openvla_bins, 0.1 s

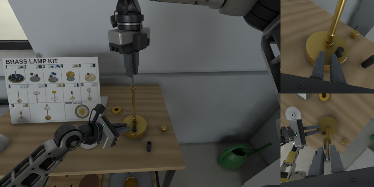R -26 -69 375, 0 81 59, 66 -44 61, 14. L -63 140 488, 67 9 74, 63 46 -62, 12. Base. Head -24 36. Camera 1248, 0 -81 -59

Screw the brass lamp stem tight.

127 128 128 129 95 104 32 128 128 128 128 128 128 28 128 128 128 128 128
